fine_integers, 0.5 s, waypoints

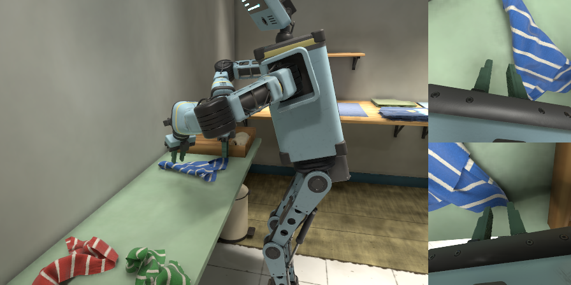R 295 49 50, -1 9 -100, 3 -100 -9, 26. L 442 248 91, 29 -26 -92, -64 -77 1, 26. Base. Camera -32 1307 548, 27 -91 -32, -96 -28 -3
29472,4942,4978,-30511,-448,120,2582,44232,24787,9060,27726,-9930,5464,2563,0,0,0

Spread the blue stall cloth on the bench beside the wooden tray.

29523,5205,5760,-30807,-166,73,2582,38697,25430,8263,30128,-5998,3440,2563,0,13,0
